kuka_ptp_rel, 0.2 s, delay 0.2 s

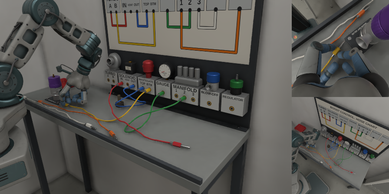R joints -52 46 34 105 -39 59 19, 430 288 15, -42 29 -86, 88 35 -31, 35, tips 0 -33 158, 2 0 152, 0 20 124, -21 0 124. Torso joints 560. Base. Camera 60 -771 431, 57 74 -36, 78 -63 -5

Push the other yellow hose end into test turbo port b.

PTP_REL {A1 0.00, A2 -0.01, A3 0.01, A4 0.03, A5 0.05, A6 -0.04, A7 -0.04}
GRIP(34.4)
